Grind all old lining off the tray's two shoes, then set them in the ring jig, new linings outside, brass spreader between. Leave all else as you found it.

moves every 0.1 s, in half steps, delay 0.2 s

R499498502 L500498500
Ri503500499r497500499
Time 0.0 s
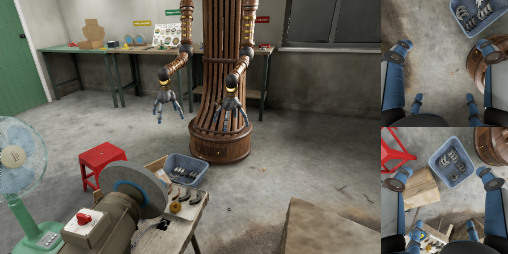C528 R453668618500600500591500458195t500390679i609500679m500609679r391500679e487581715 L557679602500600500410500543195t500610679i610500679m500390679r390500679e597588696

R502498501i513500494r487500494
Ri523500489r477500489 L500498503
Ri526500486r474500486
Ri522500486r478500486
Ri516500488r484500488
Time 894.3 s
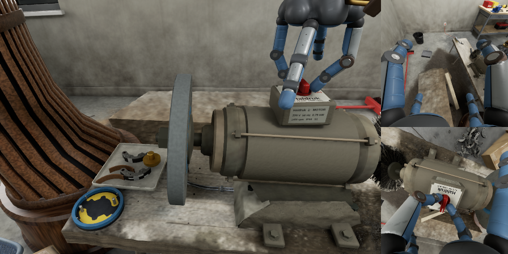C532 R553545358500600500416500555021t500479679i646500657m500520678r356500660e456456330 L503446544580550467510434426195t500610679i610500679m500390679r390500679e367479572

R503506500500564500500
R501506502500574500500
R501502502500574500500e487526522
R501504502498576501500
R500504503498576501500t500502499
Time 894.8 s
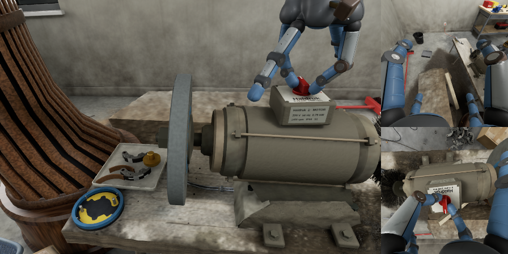C532 R553545358500600501454499589024t500478680i646500657m503522679r356500660e454462335 L503446544580550467510434426195t500610679i610500679m500390679r390500679e367479572

R500504503500576500500t500504498
R504504505499576498500t500505497e489526525
R505504503497576500500t500505497m489497500e495512512
R505504503499576498500m486497500
R507504502500576500500t500506497m485498500e500496494
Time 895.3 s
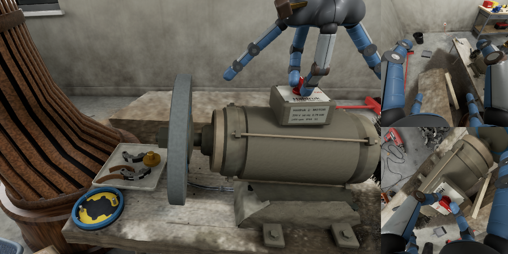C532 R552546358499600500524500597025t500477680i646500657m510522679r356500660e451467340 L503446544580550467510434426195t500610679i610500679m500390679r390500679e367479572

R508502501500574500500m485497499
R509496498497566500500t500507497m488498499e500496494
R509486498499554498500t500508497m487497499e500488484
R510464497499530498500m486497499e501482476
R509446495499510498500t500510496m485496498
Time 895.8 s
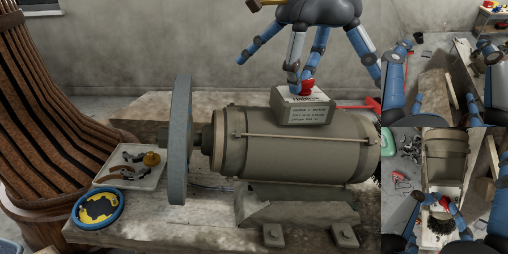C532 R552545359499600501577500563027t500476680i646500657m505522680r356500660e452467340 L503447544580550467510434426195t500610679i610500679m500390679r390500679e367479572

R504460499t500504498m489496497
Rt500497501m500498499
Rt500495502m508501501
R501502502m509502501
Rm506502501
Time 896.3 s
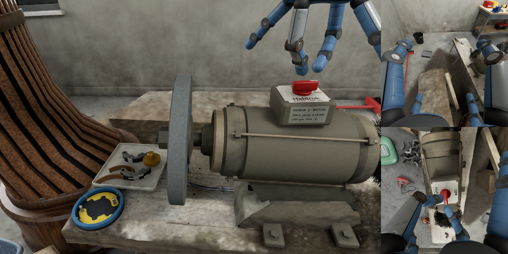C532 R553537358500600500580500560018t500481678i646500657m494519678r356500660e452465337 L503446544580550467510434426195t500610679i610500679m500390679r390500679e367479572

hold
hold
hold
hold
hold
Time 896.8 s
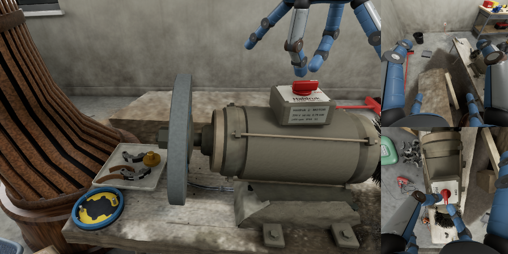C532 R553537358500600500580500560021t500480679i646500657m500521679r356500660e452465337 L503446544580550467510434426195t500610679i610500679m500390679r390500679e367479572

hold
hold
hold
hold
hold
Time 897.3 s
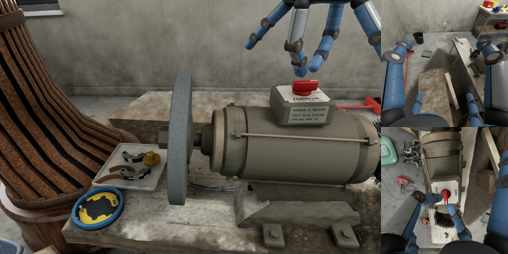C532 R553537358500600500580500560021t500480679i646500657m500521679r356500660e452465337 L503446544580550467510434426195t500610679i610500679m500390679r390500679e367479572

hold
hold
hold
R457492505500500497500t500496500m500504500
R414482507499502493500t500490500m500510500
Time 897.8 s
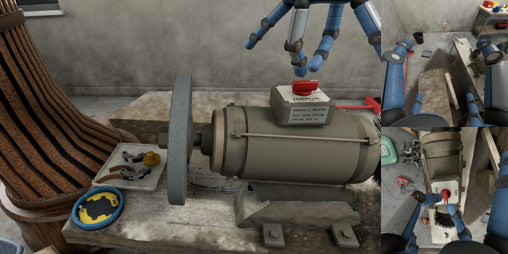C532 R553537358500600500580500560021t500480679i646500657m500521679r356500660e452465337 L503447544580550467510434426195t500610679i610500679m500390679r390500679e367479572

R399478507499502493500t500485500m500514500
R404480508500502494500t500483500m500518500e393544507
R411484507499502496500t500482500m500519500
R414482507499502496500t500482500m500519500e405518494
R416482509499502496500t500482500m500519500e410490459
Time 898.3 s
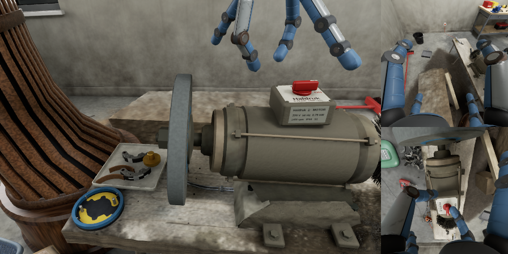C532 R529531359508600500581494559059t500460679i646500657m500539679r356500660e424476337 L502446544580550467510434426195t500610679i610500679m500390679r390500679e367479572

R411482507500502497500t500484500m500517500e413466435
R406486509500500497500e407466446
R400488512500500497500e394480472
R394490514502502499500e386486486
R385496519502502499500e380478489
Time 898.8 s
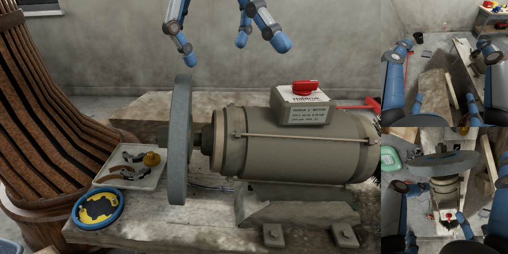C532 R501526362515599499581489557103t500438679i646500657m500561679r356500660e399472327 L503447544580550467510434426195t500610679i610500679m500390679r390500679e367479572

R380504526502502499500e376468490
R377514531501502502500e379462493
R378524535501502504500e387456496
R379534540502504506500e395452500
R382542543502504509500
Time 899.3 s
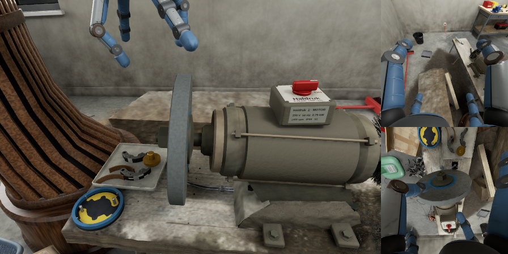C532 R469529369516599498582487555103t500438679i646500657m500561679r356500660e368464326 L503446544580550467510434426195t500610679i610500679m500390679r390500679e367479573

R390556544502506509500
R403572543502508509500
R426594539502514509500
R453610534504518507500
R481622527504520507500e498530538
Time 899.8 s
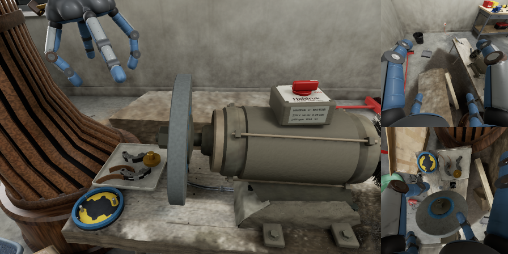C532 R445545379511599499587491549103t500438679i646500657m500561679r356500660e349458332 L503446544580550467510434426195t500610679i610500679m500390679r390500679e367479573

R503626521504522507500e518542543
R516628518504524507500e526550549
R519628516502524506500e530552553
R519626516501524504500e534552552
R517626517501524504500e539550556
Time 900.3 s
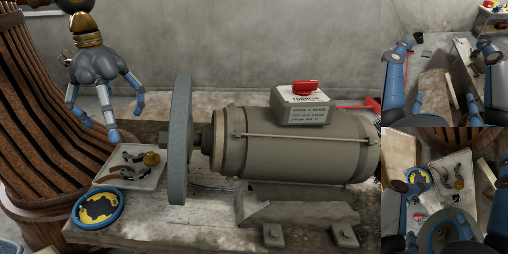C532 R444580384504600500596496528104t500438679i646500657m500561679r356500660e354472346 L503447544580550467510434426195t500610679i610500679m500390679r390500679e367479573

R517626517500524506500e546548558
R517614514500520506500
R511568509500512503500
hold
hold
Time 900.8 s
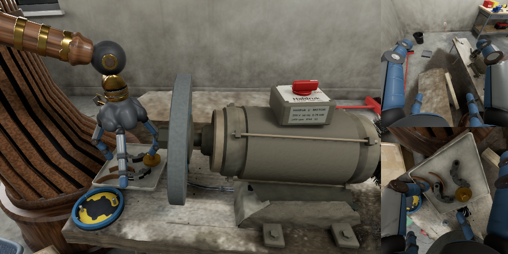C532 R449609388499600500600501510104t500438679i646500657m500561679r356500660e366484360 L503447544580550467510434426195t500610679i610500679m500390679r390500679e367479573

hold
hold
hold
hold
hold
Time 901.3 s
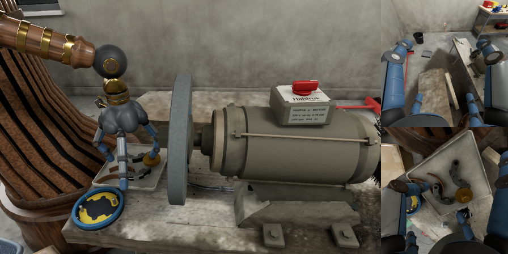C532 R448609388500600500600500510104t500438679i646500657m500561679r356500660e366484360 L503447544580550467510434426195t500610679i610500679m500390679r390500679e367479573

hold
hold
hold
hold
hold
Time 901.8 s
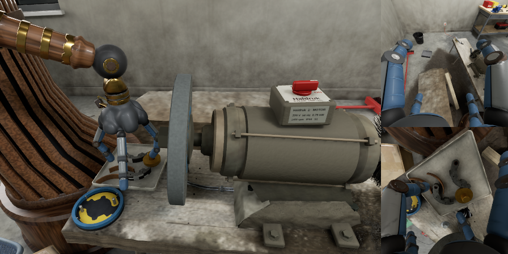C532 R448609388500600500600500510104t500438679i646500657m500561679r356500660e366484360 L503447544580550467510434426195t500610679i610500679m500390679r390500679e367479573

hold
hold
hold
hold
hold
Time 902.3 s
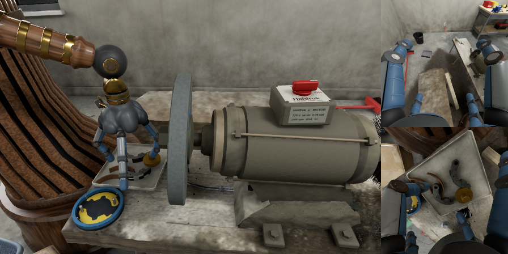C532 R448609388500600500600500510104t500438679i646500657m500561679r356500660e366484360 L503447544580550467510434426195t500610679i610500679m500390679r390500679e367479573

hold
hold
hold
hold
hold
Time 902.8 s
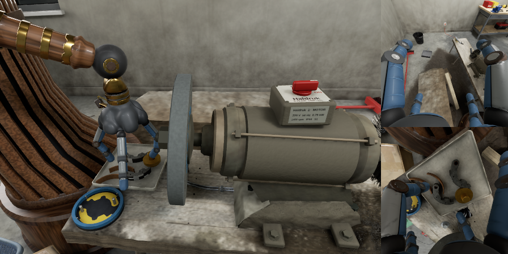C532 R448609388500600500600500510104t500438679i646500657m500561679r356500660e366484360 L503447544580550467510434426195t500610679i610500679m500390679r390500679e367479573

hold
R500528500
R502552499
R503550500
R501538502
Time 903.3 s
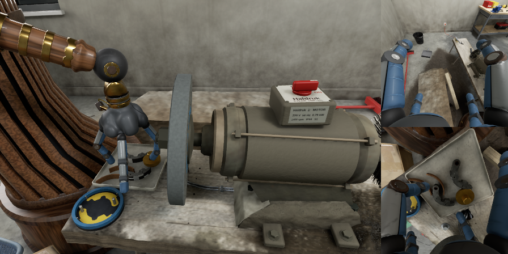C532 R448616387500600500600500510104t500438679i646500657m500561679r356500660e368485362 L503447544580550467510434426195t500610679i610500679m500390679r390500679e367479573

R500530500
R501526502
R498516501
hold
R501502502
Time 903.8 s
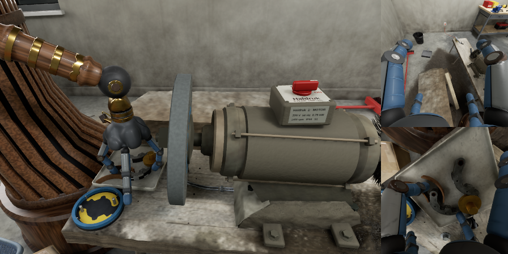C532 R448622387500600500600500510104t500438679i646500657m500561679r356500660e371487365 L503447544580550467510434426195t500610679i610500679m500390679r390500679e367479573

hold
hold
hold
hold
hold
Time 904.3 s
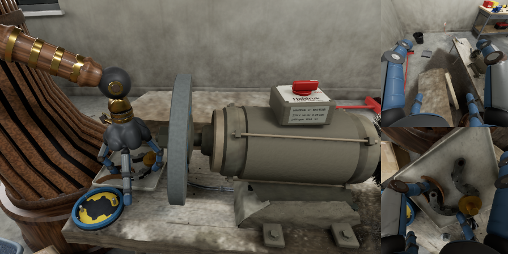C532 R448622387500600500600500510103t500438679i646500657m500561679r356500660e371487365 L503447544580550467510434426195t500610679i610500679m500390679r390500679e367479573

hold
Rt500504500m500496500r498500498
Rt500505500m500495500
hold
Rt500505500m500495500r497500497
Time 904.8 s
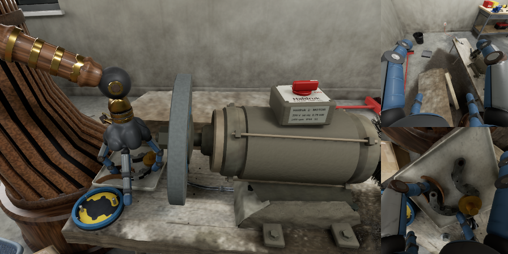C532 R448622387500600500600500510097t500442679i646500657m500558679r357500661e371487365 L503447544580550467510434426195t500610679i610500679m500390679r390500679e367479573

Rt500505500m500495500
Rt500505500m501500500
Rt500505499i499500501m500492498
R501502502t500515495i494500505m500476493r500500499
Rt500525491i493500506m500461485r503500503
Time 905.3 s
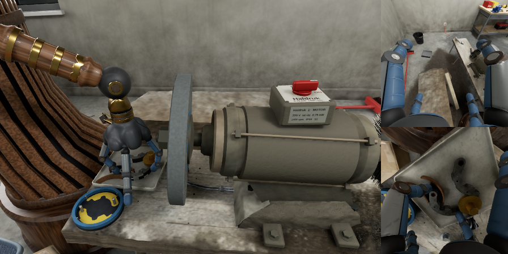C532 R448622387500600500600500510091t500446679i646500657m500557679r358500661e371487365 L503447544580550467510434426195t500610679i610500679m500390679r390500679e367479573

Rt500528490i492500506m500458483r506500505
Rt500529489i492500506m500457482r507500505
Ri492500506m500458483r507500505
Ri492500505r506500504
Ri492500505r506500504
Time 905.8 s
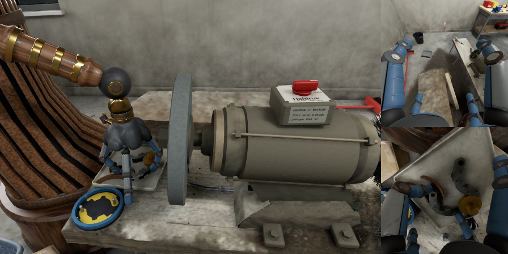C532 R449622387500600500600500510087t500447678i635500666m500554678r367500668e371487365 L503447544580550467510434426195t500610679i610500679m500390679r390500679e367479573

Ri492500505r506500504
Ri492500505r506500503
Ri491500505r503500502
Ri491500504r502500501
Rr504500502
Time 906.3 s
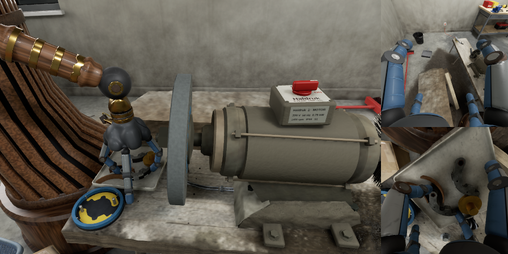C532 R449622387500600500600500510087t500447678i623500674m500554678r375500673e371487365 L503447544580550467510434426195t500610679i610500679m500390679r390500679e367479573

Ri495500502r502500501
Ri498500501r502500501
Rr502500501
hold
R501492502
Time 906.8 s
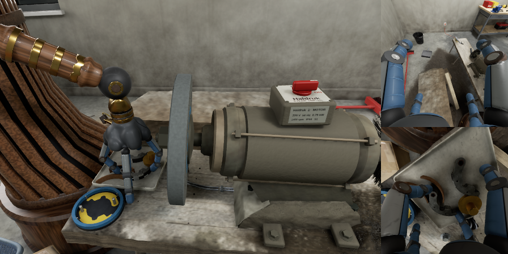C532 R449622387500600500600500510087t500447678i616500677m500554678r378500675e371487365 L503447544580550467510434426195t500610679i610500679m500390679r390500679e367479573

R501474502
R496450501
R486424502
R480404501502490499500e449462449
R479388497500472500500e453452430
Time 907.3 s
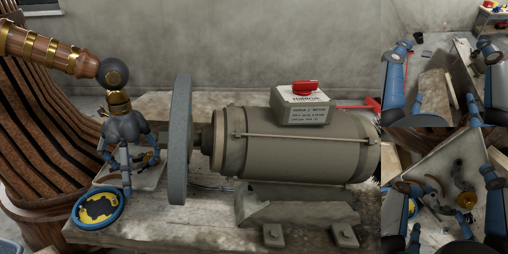C532 R447609387500600500599500510087t500447678i616500677m500554678r379500675e365484361 L503447544580550467510434426195t500610679i610500679m500390679r390500679e367479572

R479376494500456500500e464444415
R481370490500446500500e475438406
R481370490500442500500e487432401
R481368490498440501500
R481368490498440501500
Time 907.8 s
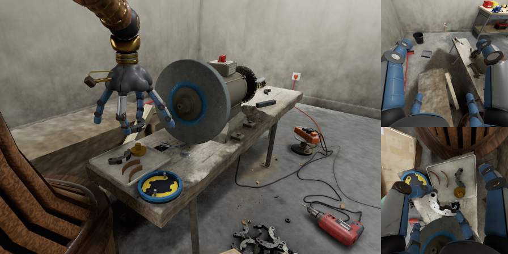C525 R459567412500600501499499600087t500447678i616500677m500554678r379500675e460458316 L349435541567550555570434474195t500610679i610500679m500390679r390500679e259468436

R502368479499438502500
R506376490500436500500
R515390510501434498500e568444492
R528416539501434498500e526486506
R544450569503436497500e505522526
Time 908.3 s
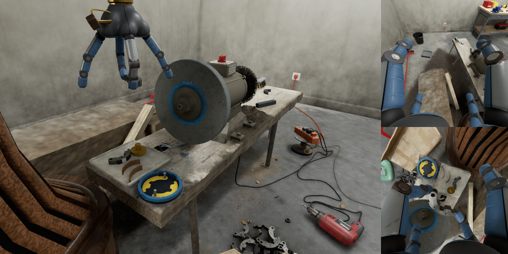C525 R462530409500600502439499579087t500447678i616500677m500554678r379500675e481441310 L349435541567550555570434474195t500610679i610500679m500390679r390500679e259468435

R554480588505440493500e528528550
R557500595506446491500
R552510591505456493500
R542518574504470495500
R529522552504484495500
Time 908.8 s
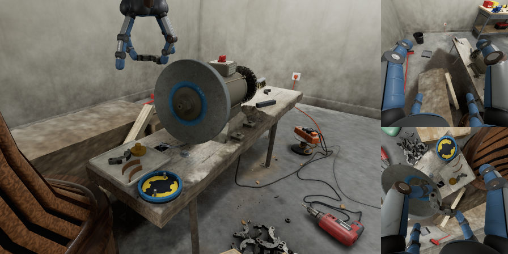C525 R475526430502600506410500543087t500447678i616500677m500554678r379500675e492447326 L349435541567550555570434474195t500610679i610500679m500390679r390500679e259468435

R519524533503494497500
R513524527
R512526524
R510522519
R505512510
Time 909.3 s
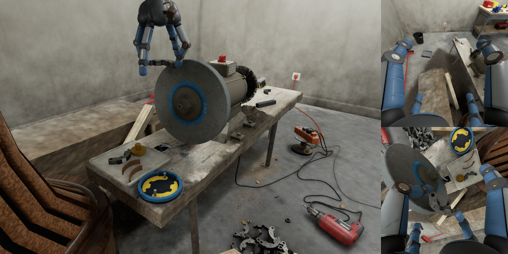C525 R481533440503600507406500535087t500447678i616500677m500554678r379500675e495450334 L348435541567550555570434474195t500610679i610500679m500390679r390500679e259468435

hold
hold
hold
hold
hold
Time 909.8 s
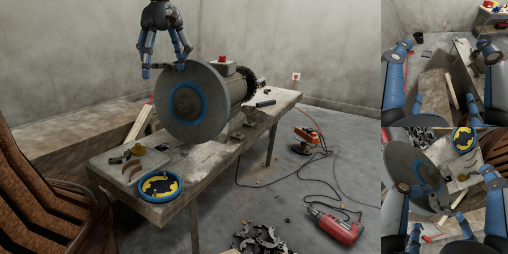C525 R481534441503600508407500536087t500447678i616500677m500554678r379500675e495451335 L348435541567550555570434474195t500610679i610500679m500390679r390500679e259468435

hold
hold
hold
hold
hold
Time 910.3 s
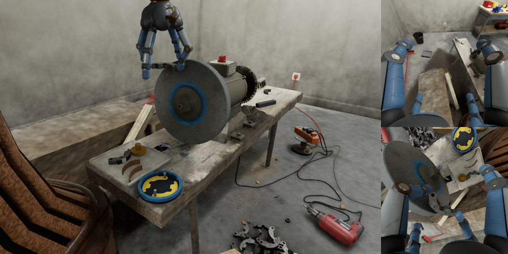C525 R481534441503600508407500536087t500447678i616500677m500554678r379500675e495451335 L349435541567550555570434474195t500610679i610500679m500390679r390500679e259468435

hold
hold
hold
hold
hold
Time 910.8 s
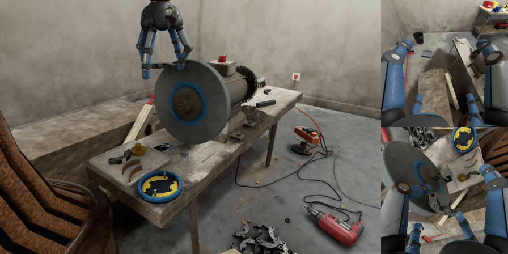C525 R481534441503600508407500536087t500447678i616500677m500554678r379500675e495451335 L349435541567550555570434474195t500610679i610500679m500390679r390500679e259468435

hold
hold
hold
hold
hold
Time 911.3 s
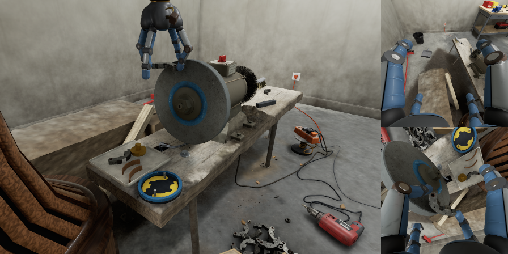C525 R481534441503600508407500536087t500447678i616500677m500554678r379500675e495451335 L349435541567550555570434474195t500610679i610500679m500390679r390500679e259468435

hold
hold
Rm499458483r502500500
hold
hold
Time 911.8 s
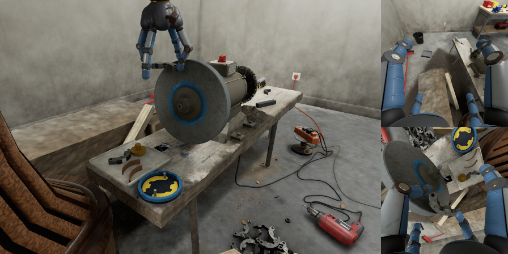C525 R481534441503600508407500536087t500447678i616500677m500554678r380500676e495451335 L349435541567550555570434474195t500610679i610500679m500390679r390500679e259468435

Rr503500501
hold
hold
hold
hold
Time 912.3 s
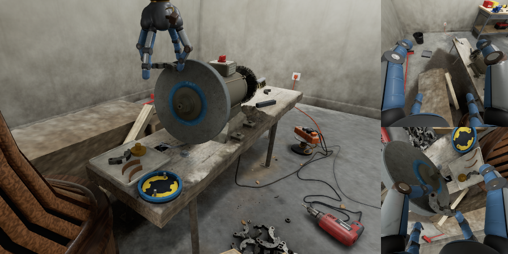C525 R481534441503600508407500536087t500447678i616500677m499554678r384500677e495451335 L349435541567550555570434474195t500610679i610500679m500390679r390500679e259468435

hold
hold
hold
hold
hold
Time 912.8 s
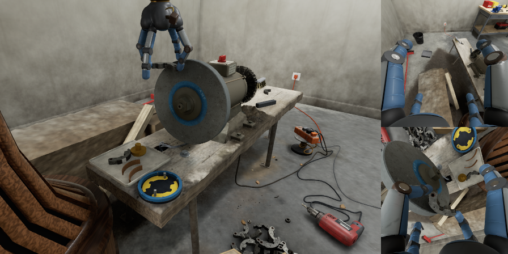C525 R481534441503600508407500536087t500447678i616500677m499554678r384500677e495451335 L349435541567550555570434474195t500610679i610500679m500390679r390500679e259468435

hold
hold
hold
hold
hold
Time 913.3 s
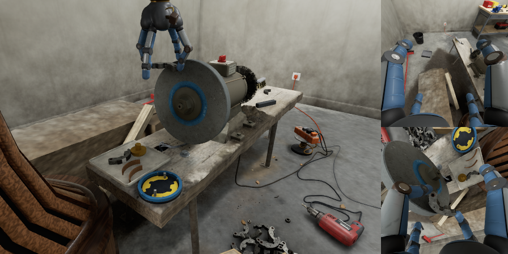C525 R481534441503600508407500536087t500447678i616500677m499554678r384500677e495451335 L349435541567550555570434474195t500610679i610500679m500390679r390500679e259468435

R502500507500494500500
R505498510498490499500m501458483
R505498509498492499500
hold
hold
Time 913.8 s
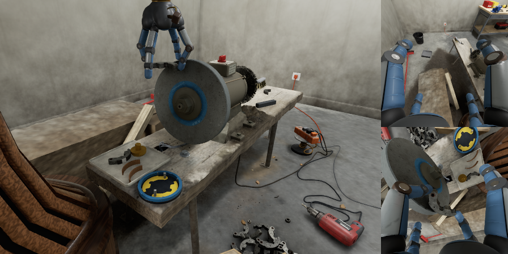C525 R482534442503600507405501531087t500447678i616500677m499554678r384500677e497450337 L349435541567550555570434474195t500610679i610500679m500390679r390500679e259468435

hold
hold
hold
hold
hold
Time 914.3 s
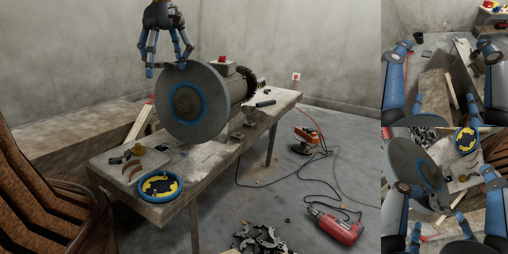C525 R483534442503600507405501531087t500447678i616500677m500554678r384500677e497450337 L349435541567550555570434474195t500610679i610500679m500390679r390500679e259468435

hold
hold
hold
hold
hold
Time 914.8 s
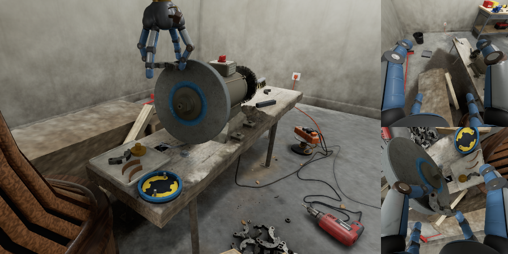C525 R483534442503600507405501531087t500447678i616500677m500554678r384500677e497450337 L349435541567550555570434474195t500610679i610500679m500390679r390500679e259468435

hold
hold
R500502506
R503502510
hold
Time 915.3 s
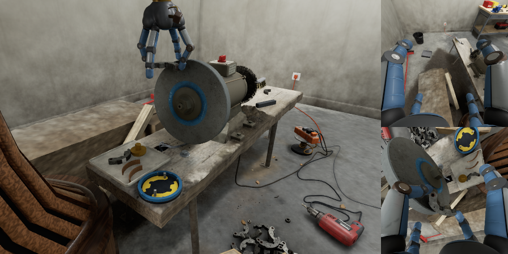C525 R483534442503600507405501531087t500447678i616500677m500554678r384500677e497450337 L349435541567550555570434474195t500610679i610500679m500390679r390500679e259468435

R500502504
hold
R499500504
hold
hold
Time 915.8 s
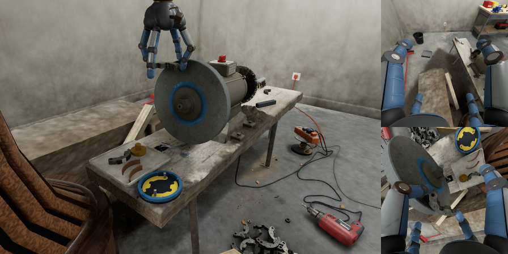C525 R483534443503600507405501531087t500447678i616500677m500554678r384500677e497451338 L349435541567550555570434474195t500610679i610500679m500390679r390500679e259468435

hold
hold
hold
hold
hold
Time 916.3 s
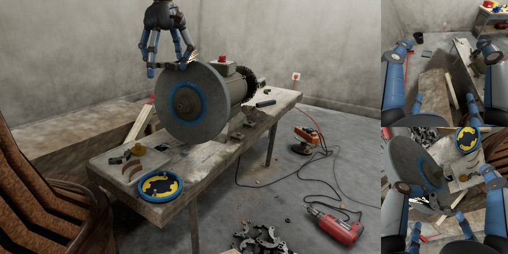C525 R483534443503600507405501531087t500447678i616500677m500554678r384500677e497451338 L349435541567550555570434474195t500610679i610500679m500390679r390500679e259468435

hold
hold
hold
hold
hold
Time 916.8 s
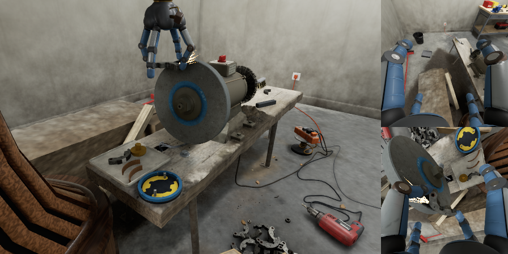C525 R483534443503600507405501531087t500447678i616500677m500554678r384500677e497451338 L349435541567550555570434474195t500610679i610500679m500390679r390500679e259468435

hold
hold
hold
hold
hold
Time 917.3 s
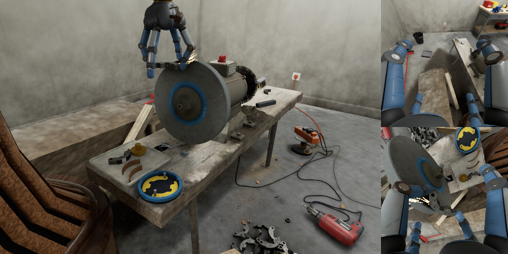C525 R483534443503600507405501531087t500447678i616500677m500554678r384500677e497451338 L349435541567550555570434474195t500610679i610500679m500390679r390500679e259468435

R500502504
hold
hold
hold
Rm497458483
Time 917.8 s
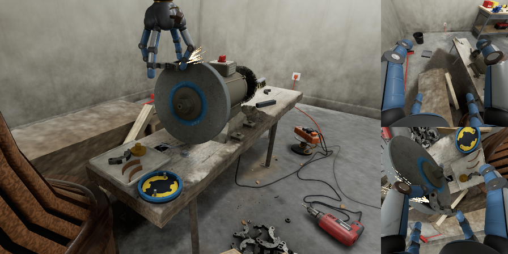C525 R483534443503600507405501531087t500447678i616500677m501554678r384500677e497451338 L349435541567550555570434474195t500610679i610500679m500390679r390500679e259468435

hold
hold
hold
hold
hold
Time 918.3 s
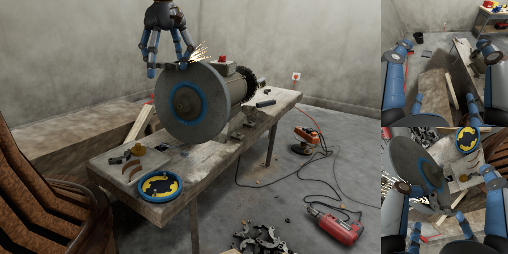C525 R483534443503600507405501531087t500447678i616500677m500554678r384500677e497451338 L349435541567550555570434474195t500610679i610500679m500390679r390500679e259468435

hold
hold
hold
hold
hold
